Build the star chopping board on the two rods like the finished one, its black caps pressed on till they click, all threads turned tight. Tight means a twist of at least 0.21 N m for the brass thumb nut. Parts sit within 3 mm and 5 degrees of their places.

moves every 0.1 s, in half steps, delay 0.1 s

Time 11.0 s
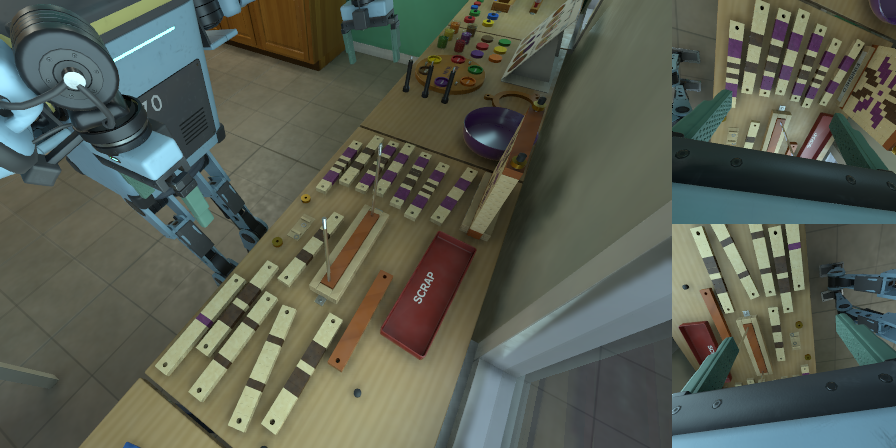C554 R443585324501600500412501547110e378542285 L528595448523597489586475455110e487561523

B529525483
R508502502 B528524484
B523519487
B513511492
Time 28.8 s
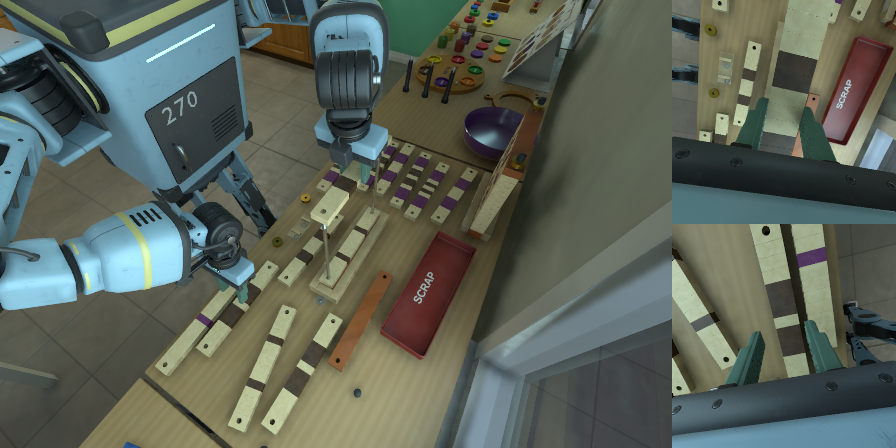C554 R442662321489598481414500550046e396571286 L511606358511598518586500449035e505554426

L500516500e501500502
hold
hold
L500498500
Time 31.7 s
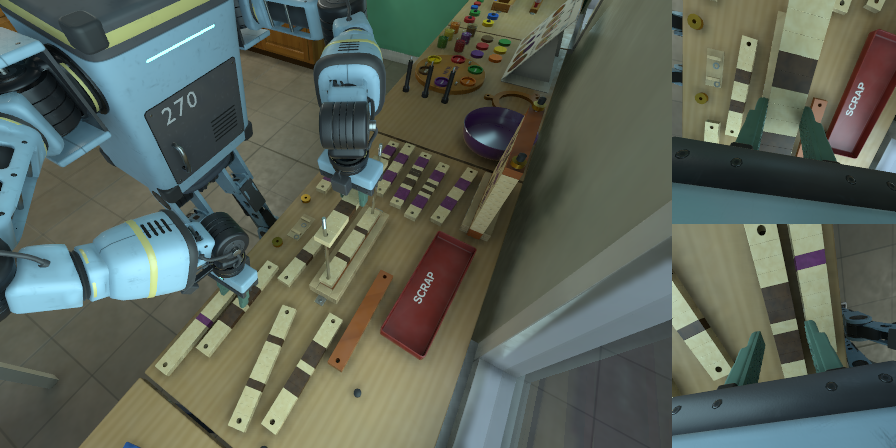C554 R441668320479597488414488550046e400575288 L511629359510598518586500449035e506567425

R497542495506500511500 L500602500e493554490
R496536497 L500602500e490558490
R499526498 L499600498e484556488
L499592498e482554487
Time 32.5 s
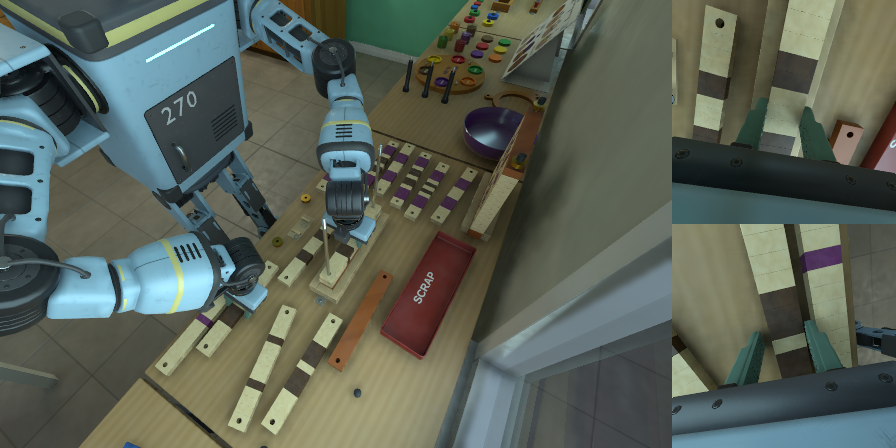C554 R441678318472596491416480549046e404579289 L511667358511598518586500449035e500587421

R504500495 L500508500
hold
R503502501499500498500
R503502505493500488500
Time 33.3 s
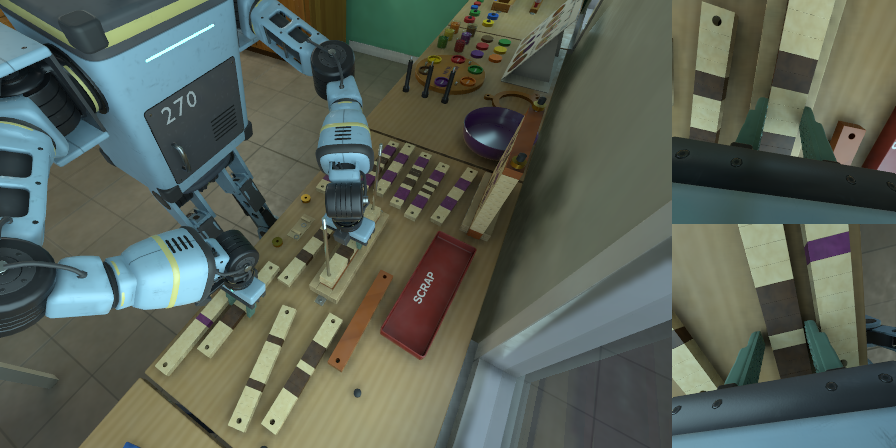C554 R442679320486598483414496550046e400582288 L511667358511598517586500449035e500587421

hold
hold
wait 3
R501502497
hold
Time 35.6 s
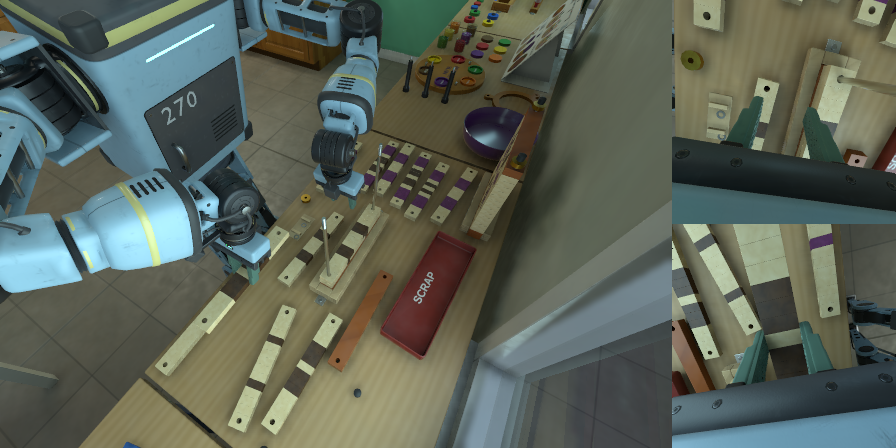C554 R456639325489598481414500551035e404562289 L506655388511598518586500449046e518575449

R561410524e542458523 L536514601500500500500e525494596
R561412524e542458527 L547512595e517494593
R561414524e544458531 L551512590e511496592
R563414523e544458535 L554512591e506496590
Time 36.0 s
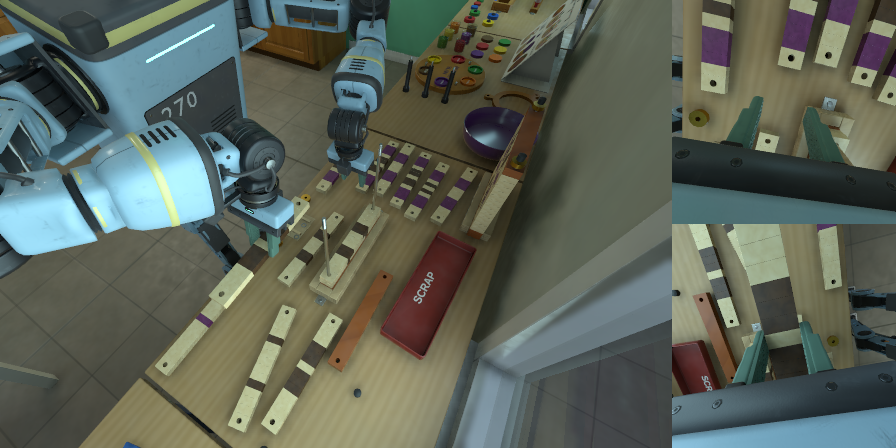C554 R470619330489598482414500551035e413552295 L516658409511598517586499448046e522574470

R568420525 L555516593e501498590
R574426528 L555512589e495496587
R582440530 L553512590500500500500e490496583
R592454535 L552510588e486496578
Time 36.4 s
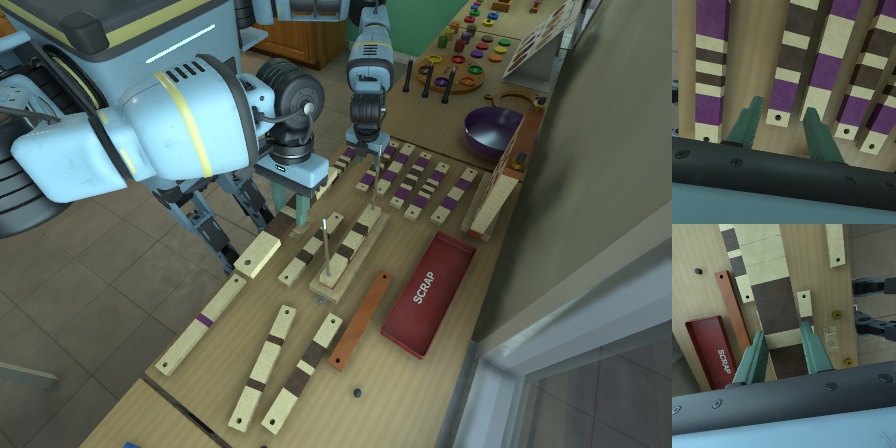C554 R486603336489598482414499551035e426545306 L528661429511598517586500448046e521573489

R595476537 L543512575e485498565
R597494536 L531508549
R582506530 L517504527
R558510519 L506502511
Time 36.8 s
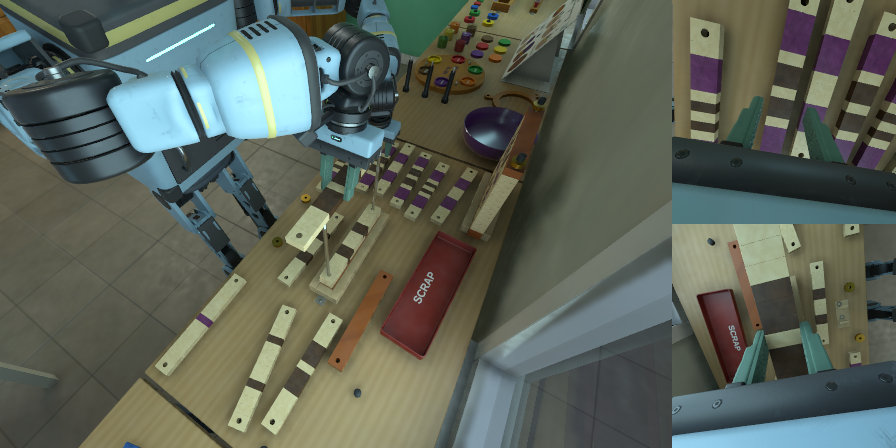C554 R506600345488598482414499551035e441547322 L535663441511598518586500448046e519573499

R533508510 L501500502
R513504502501500497500
hold
hold
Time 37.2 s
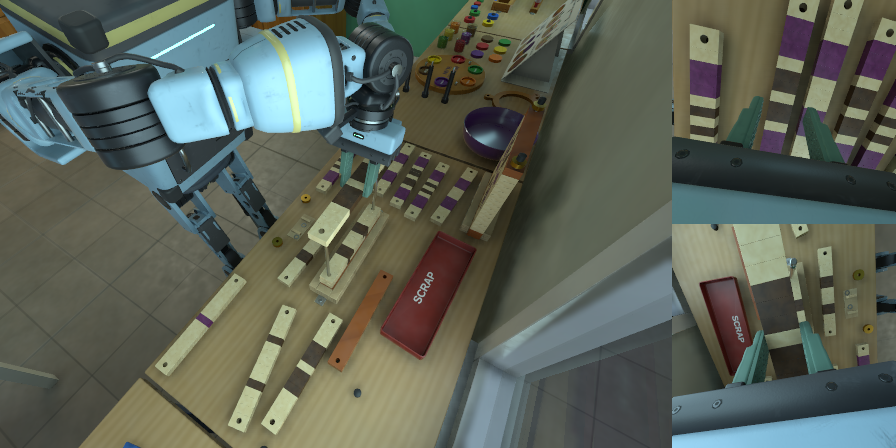C554 R510601346489598482414500551035e444548326 L535662442511598518586500448046e519573500

hold
R499506537
R499512569
R500510566
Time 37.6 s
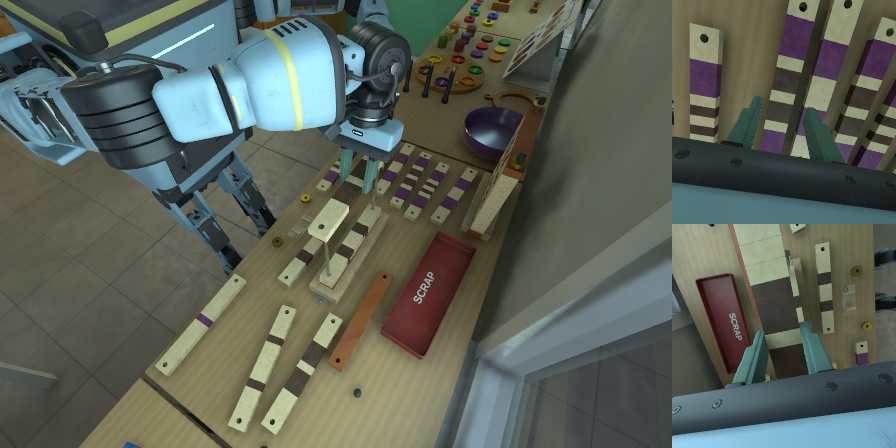C554 R510602353490598482414500551035e446549329 L535662441511598518586500448046e519573500

R500506546e511496524
R500508521
R500512500
R500516496
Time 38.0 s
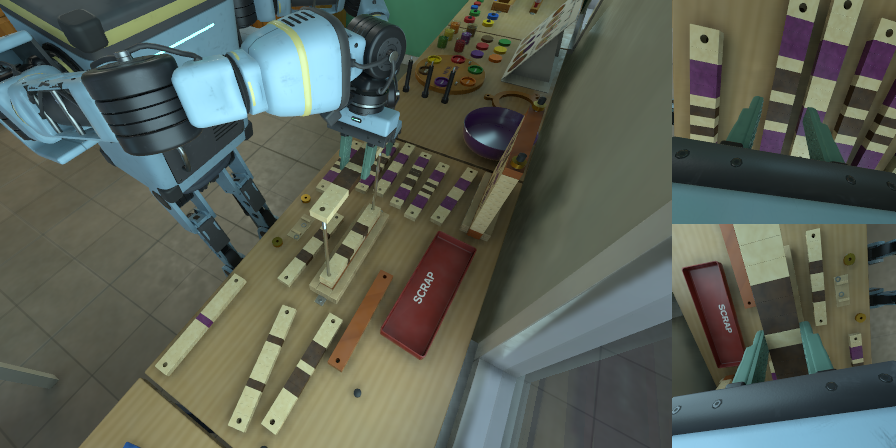C554 R510605359489598482414500551035e447549332 L535663442511598518586500448046e519573499

R501512497
R500508500500496500500
R500506500500494500500
R500504500500504500500
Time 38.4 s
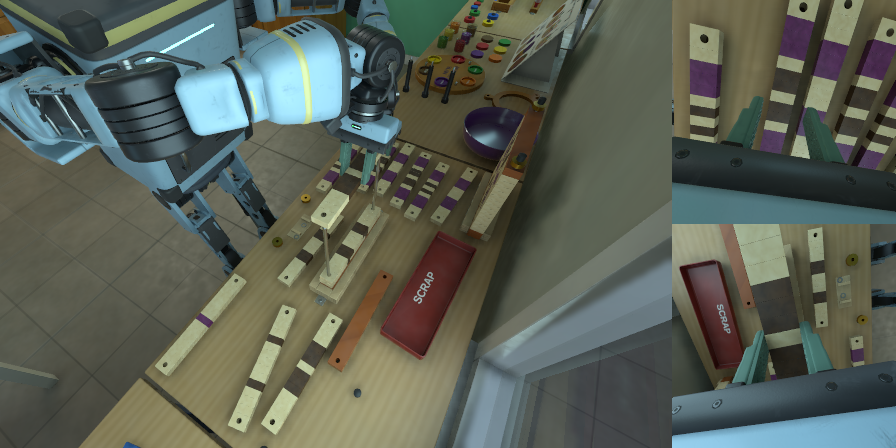C554 R510607359490598482413500549035e447550331 L535662442511598518586500448046e519573499

R500508500498512501500
R500514500498504501500
R500520500500496500500
R500524500500494500500
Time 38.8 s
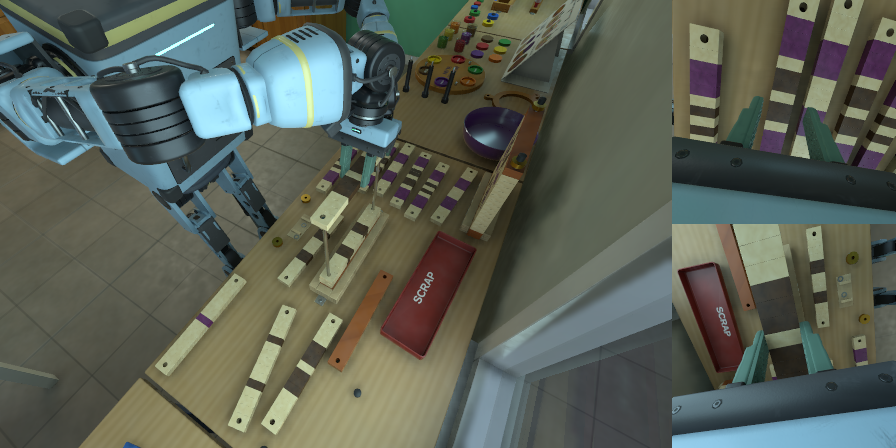C554 R510610359489598482414500551035e448552331 L536663442511598518586500448046e519573499

R500526500500494500500
R500520500500494500500
R500512500
R500506500500504500500
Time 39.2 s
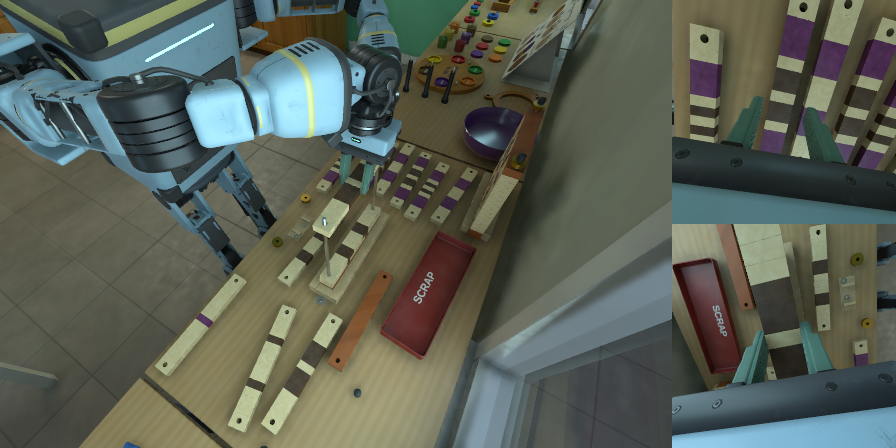C554 R510614359489598481413500549035e448554331 L535662442511598518586500448046e519573499

R500504500502510499500
R500506500
R500506500
R500506500500500500500
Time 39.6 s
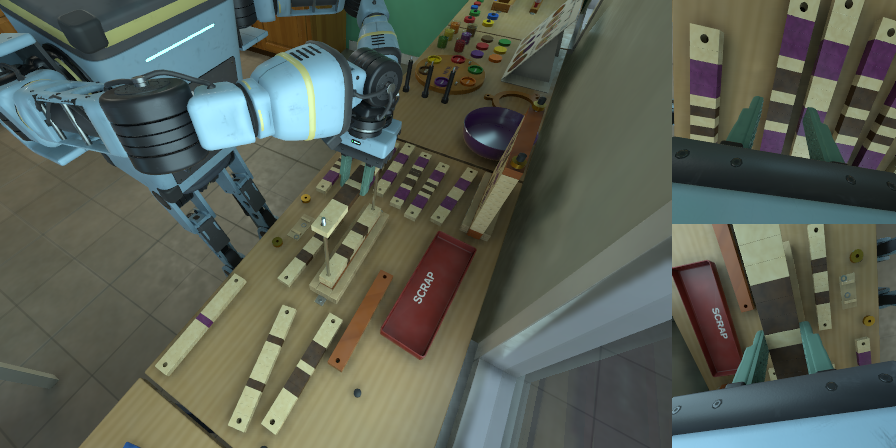C554 R510615359489598482414500552035e448555331 L535663441511598518586500448046e519573499

R500508500500498500500
hold
R500500500500498500500
hold
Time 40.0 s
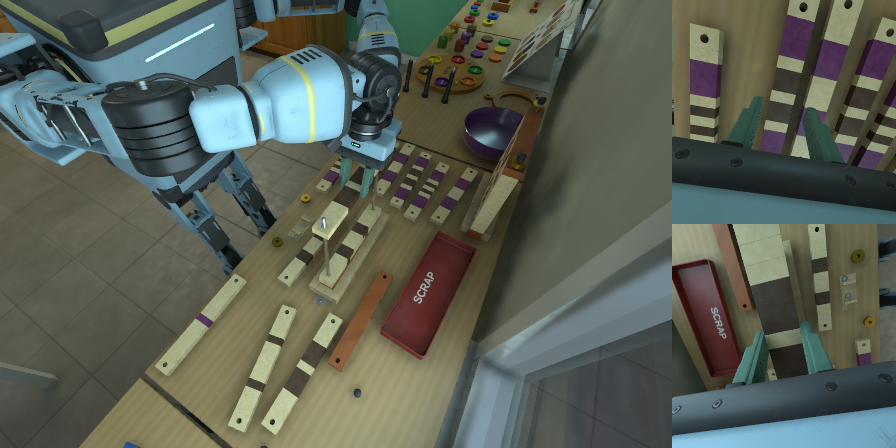C554 R510616359489598482414500551035e448555331 L535662441511598518586500448046e519573499

hold
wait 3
R498500501
hold
hold
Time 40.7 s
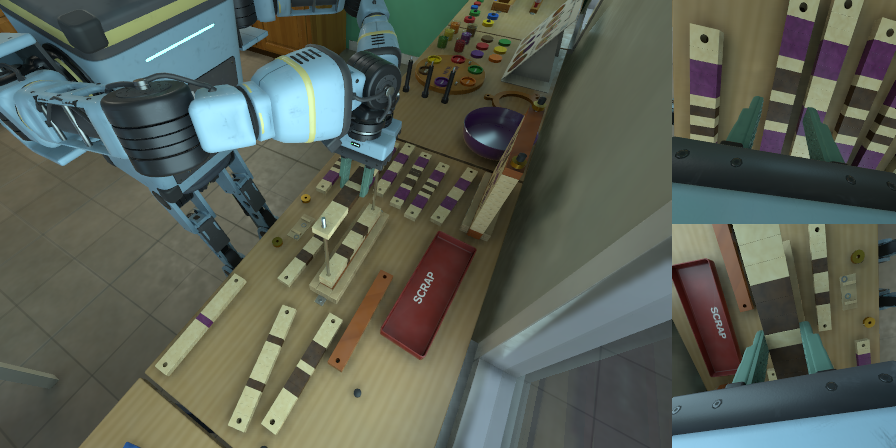C554 R510616359489598482414500551035e448555331 L535663442511598518586500448046e519573499

hold
R500518500e503504501 L500518500
R500542500e504516500 L500540500
R500570500e506534499 L501556502
R500586500e505544502 L503556501499500498500
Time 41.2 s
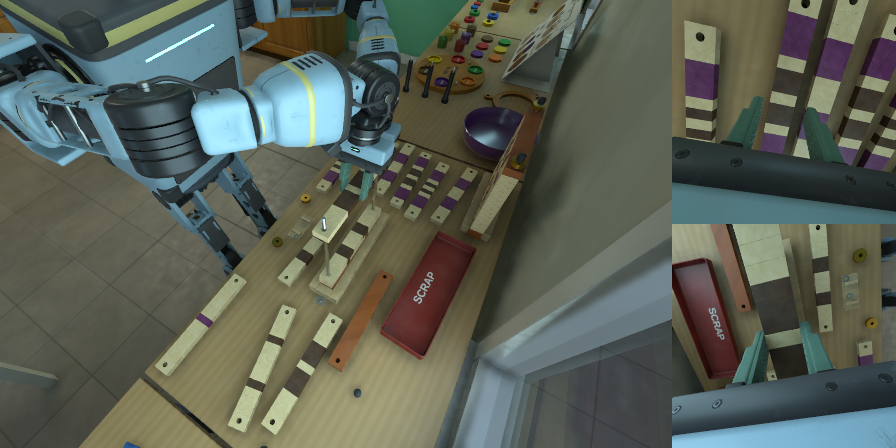C554 R510622359489598482414500551035e449559331 L535668442511598518586500448046e519577497

R500596500e507552505 L500548500
R500596500e507554508 L499534498
R498596501e506554511 L500526500
R500594500e505554513 L500520500
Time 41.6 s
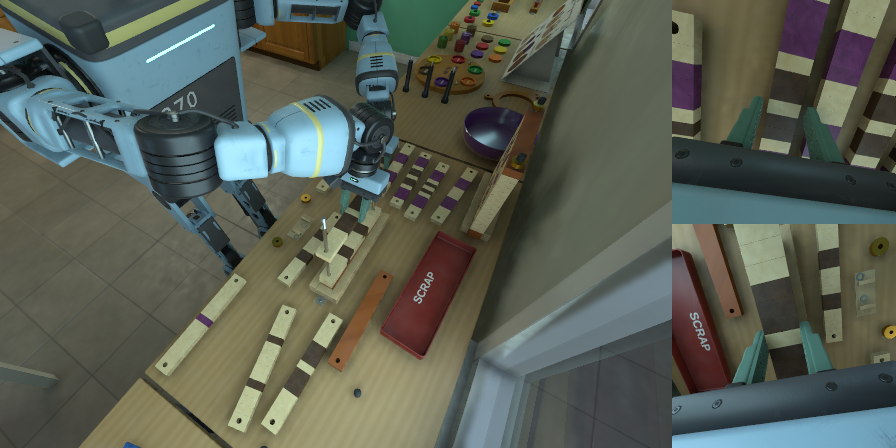C554 R510643359489598482414500550035e450571332 L535678442511598518586499448046e519581495

R499586498e504550516 L500512500
R497572499
R499548498 L500498500
R497530499
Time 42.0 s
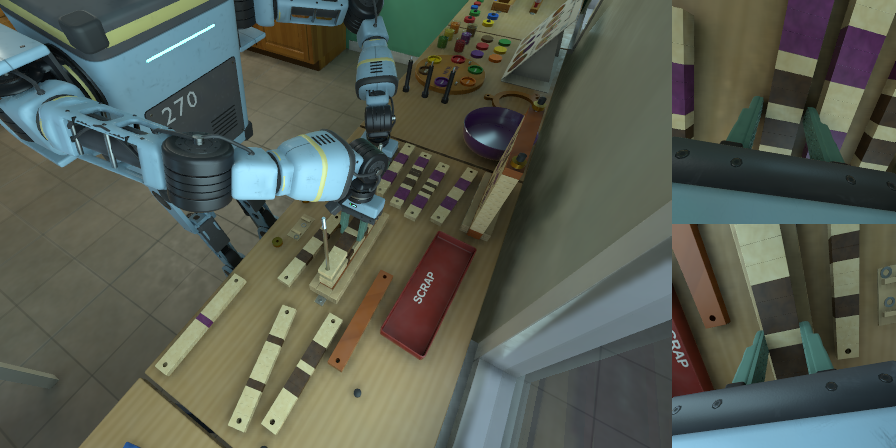C554 R510660359490598483414500550035e451580335 L536680442512598517586499448046e519581494

R499514498
R500506500
hold
hold
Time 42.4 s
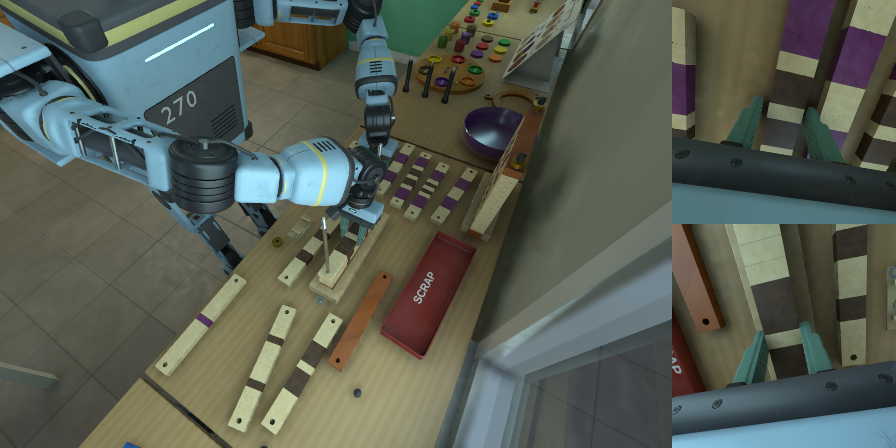C554 R510662359489598482414500550035e451581336 L535680442511598518585499448046e519581494

L502500499
hold
hold
L504498498
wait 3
